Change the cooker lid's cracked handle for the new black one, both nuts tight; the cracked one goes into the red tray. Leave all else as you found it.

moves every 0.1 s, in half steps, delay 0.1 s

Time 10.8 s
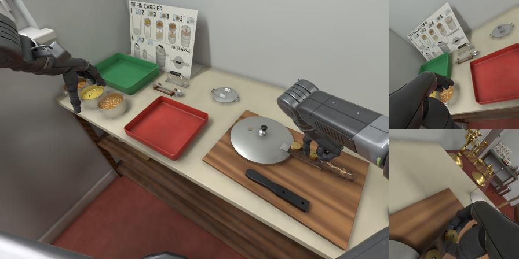C548 R581626332500600500598500479017t516529624i525559626m506563625r490540561l479539556e575559263 L423581357500600500478500403096t515512623i521394624m504394625r487393622l472396602e344562323

R500498498502390500500
R500498496502392500500t500521493r500501497l500500498
R502496496502392500500
R502496496502394500500
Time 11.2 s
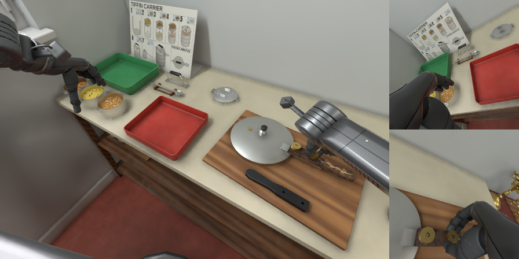C548 R581626332500600500585500553017t516529624i524559626m506562625r490540559l479539553e582567243 L423581357500600500477500403096t515512623i521394624m504394625r487393622l472396602e344562323

R502496498502400500500r499501499l500501499
R504496498502408500500
R504498498502412500500
R504498498500414500500t499521493r500501499l500501499
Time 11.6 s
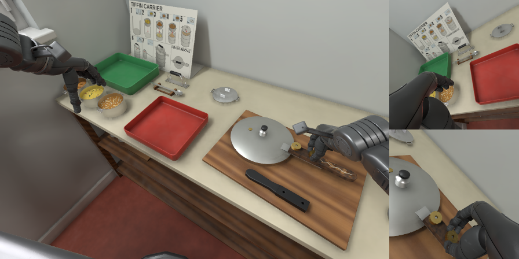C548 R581626332500600500530500595017t516529624i524559626m506562625r490541557l479540552e583574231 L423581357500600500477500403096t515512623i521394624m504394625r487393622l472396602e344562323

R504496498500416502500
R504496500500414502500
R502496500500410502500
R500496500500406500500e496502565 Le500498500
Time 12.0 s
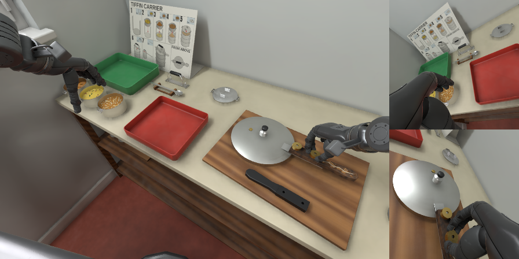C548 R581626332501600500470500596017t515529624i524559626m506562625r490542556l478541551e583574233 L423581357500600500477500403096t515512623i521394624m504394625r487393622l472396602e344562323

R500498498500400500500
R498498500500392502500
R498496500498388502500
R498498500498388502500
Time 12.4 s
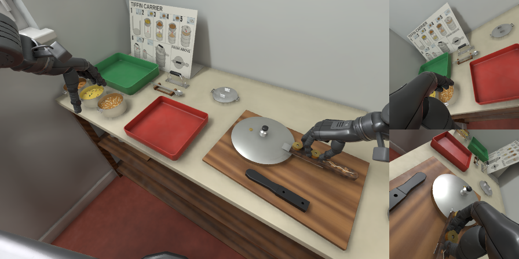C548 R582626332501600500416501555017t515529624i524559626m506562625r490542556l478541551e582574248 L423581357500600500477500403096t515512623i521394624m504394625r487393622l472396602e344561323

R496498500498390500500e452494623
R494496501498410500500
R494496501498448502500 L498498498
hold
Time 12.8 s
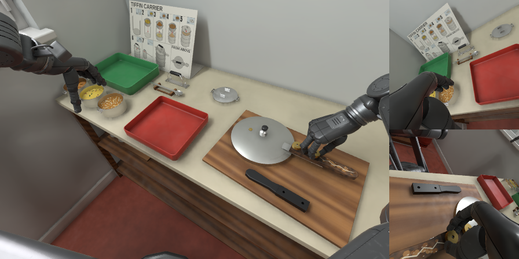C548 R582626332501600501401501485017t515529624i524559626m506562625r490542556l478541551e574574270 L424581357500600500477500403096t515512623i521394624m504394625r487393622l472396602e344561322

hold
hold
R496496498500504500500t499517495i499492498m500492497r500501500l500501500
R496496498500508500500t500507499i500497499m500497499
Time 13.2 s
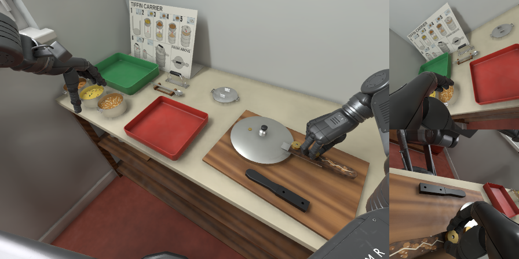C548 R582626332500600500403500477017t515529624i523559625m506562625r490542556l478541551e573574273 L424581357500600500477500403096t515512623i521394624m504394625r487393622l472396602e344561322

R496496498500510500500t500499500i500501500m500501500r500499500l500499500
R496496498500516500500m500501500r500499500l500499500
R498494498500550498500t501499500i499502500m500502500e523494451
R498492498500588500500t501499500i500503500m500502500
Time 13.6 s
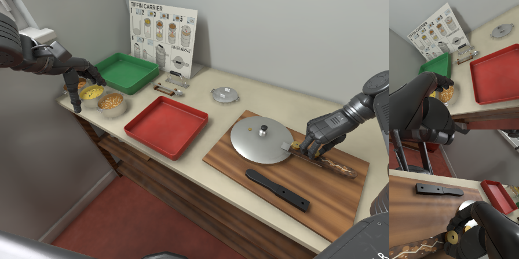C548 R582626332500600500401500484021t515526625i524560626m506563625r490542556l478541551e574574271 L423581357500600500477500403096t515512623i521394624m504394625r487393622l472396602e344561322

R500490496500608500500t501496500i500506500m500505500r500500501l501500501
R500490496502612502500t500494500i500511500m500507500r500499502l501500503e534500382
R498492498502612500500t500496500r500499506l501499503e522498383
R496496498502610502500t500499500i500505500r500499505l501499506 Le505506506
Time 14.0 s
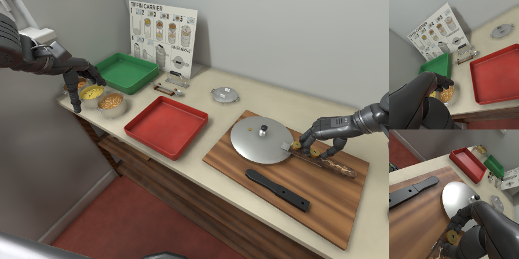C548 R582625332501600499413501549030t515523625i524567626m506568625r490541557l478541552e581573251 L424581357500600500477500403096t515512623i521394624m504394625r487393622l472396602e344561322

R496494500502602502500
R498498498502596500500r500500502
R498494500502590500500r500500502l500500502
R498496498502588500500r500500502
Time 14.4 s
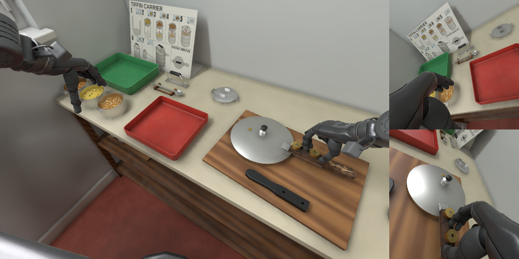C548 R582625332500600499467501594035t515521625i524572626m506572625r490540562l479540558e583575234 L423581357500600500478500403096t515512623i521394624m504394625r487393622l472396602e344562323

R498496498502588500500r500500502
R498496500502590500500r500500502
R498496500500594500500l500500501e502486524
R498498500500598500500
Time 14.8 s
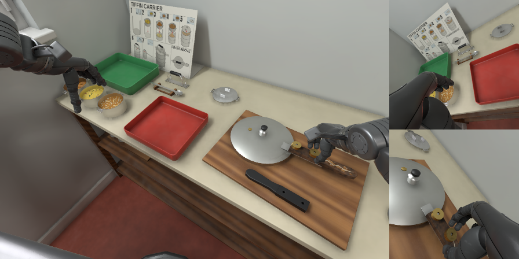C548 R582625332500600500527500596035t515521625i524572626m506572625r490540565l479539559e583576230 L424581357500600500477500403096t515512623i521394624m504394625r487393622l472396602e344562323

R498496500500604500500e498470564
R498498500500610500500
R500496500500616498500e484462602
R500498498498616500500
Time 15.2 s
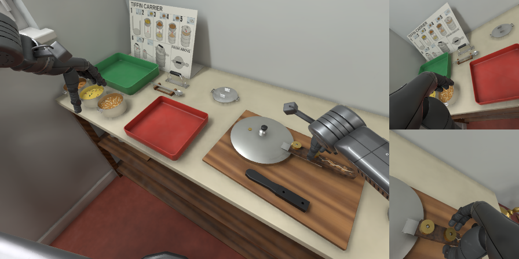C548 R581625332499600501583500555035t515521625i524572626m506572625r490540566l478539560e582571241 L424581357500600500477500403096t515512623i521394624m504394625r487393622l472396602e344562323

R500496498498616500500
R498498498498616500500e464486606
R498498498496616500500
R498498496496614500500e457484589
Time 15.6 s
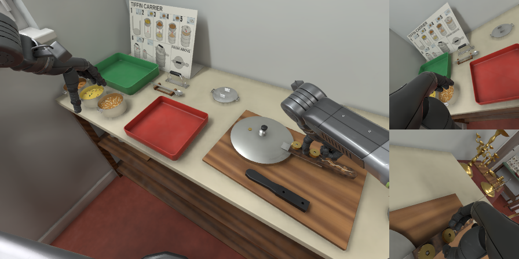C548 R582625332500600502598500478035t515521625i524572626m506572625r490540566l478539560e577566261 L423581357500600500477500403096t515512623i521394624m504394625r487393622l472396602e344562323

R496502496498614502500e454482583
R498502498500614500500e457492571
R498504498500612500500e460502562
R500502498500596500500e467502550
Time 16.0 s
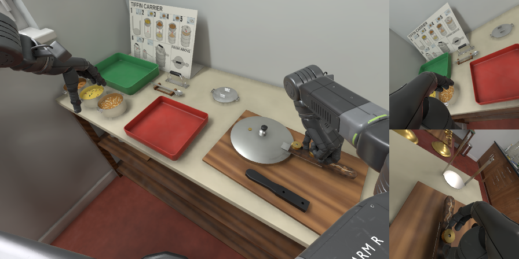C548 R581625332500600501552501415035t515521625i524572626m506572625r490540566l478539560e569564277 L423581357500600500477500403096t515512623i521394624m504394625r487393622l472396602e344561323

R500498500500556500500
hold
R498498496
hold
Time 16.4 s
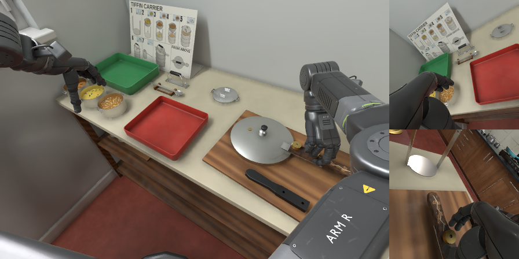C548 R582626332500600500510500401035t515521625i524572626m506572625r490540566l478539560e565564283 L423581357500600500477500403096t515512623i521394624m504394625r487393622l472396602e344561323

hold
R500498502500496500500t500502500i500497500m500498500
R500498502500492500500t500506500i500493500m500495500
R502498504500490500500m500495500
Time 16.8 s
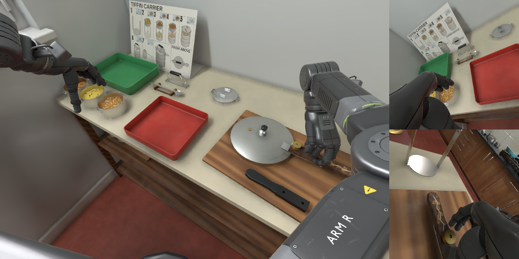C548 R582626332500600500511500401034t515522625i524571626m506571625r490540566l478539560e565564283 L423581357500600500477500403096t515512623i521394624m504394625r487393622l472396602e344561323

R502498502500490500500t500505500i500495500m500495500
R500498500500490500500t500502499i500497499m500498499
R500498498500490500500t500509497i499494498m500495498r500500499l501500498
R500498498500490500500t501515495i499491497m500493497r500500497
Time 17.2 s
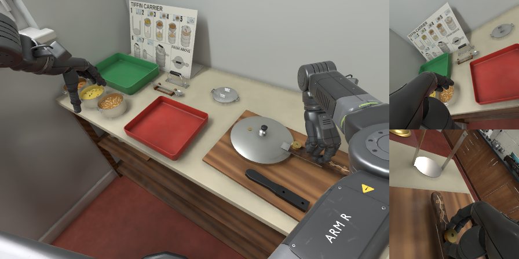C548 R582626333500600500518500402022t515528624i524565626m506565625r490540566l478539560e564564283 L423581357500600500477500403096t515512623i521394624m504394625r487393622l472396602e344561323

R500496498500484500500t501514496i499492498m500494498l501500497
R498496498500452500500t501514497r500500497
R498496498502416500500m500494498r500500497l500500498
R498496498502394500500t500514496i499492498r500500497l500500498e529470449
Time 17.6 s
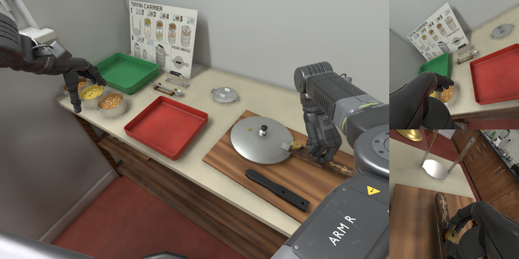C548 R582626333500600500534500406019t516530624i524563625m506564624r490540563l479539557e566563281 L423581357500600500477500403096t515512623i521394624m504394625r487393622l472396602e344561323

R500496498500390500500t500514496r500500497l500500498
R500496498500390498500
R500498498500392500500t500511497i499494498m500495498r500501497l500501498
R498498498500390500500t499509498i499496499m500497499l500501498e545530409
